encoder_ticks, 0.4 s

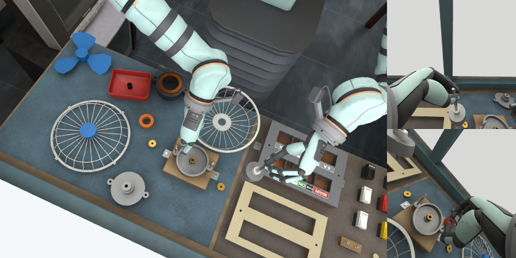R joints 87 34 -102 101 62 -76 128, 491 -44 122, -1 0 -100, 100 -1 -1, 10, tips 15 23 91, 15 54 92, 5 37 53. L joints 24 31 -17 120 49 -84 101, 509 133 237, 25 -65 -72, -93 -36 -1, 0, tips 13 -33 104, 20 -44 105, 6 -47 105. Torso joints 297. Base. Camera 714 -15 756, -38 -5 -93, -38 92 11
3042,2438,883,3194,2755,1180,3503,10,15,23,91,15,54,92,5,37,53,2326,2402,1850,3417,2605,1097,3197,0,13,-33,104,20,-44,105,6,-47,105,297,0,0,2048

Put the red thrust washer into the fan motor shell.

2983,2339,881,3036,2704,1239,3463,0,15,31,87,16,45,88,5,37,53,2325,2402,1851,3420,2607,1095,3198,0,13,-45,99,19,-41,104,5,-39,101,297,0,0,2048
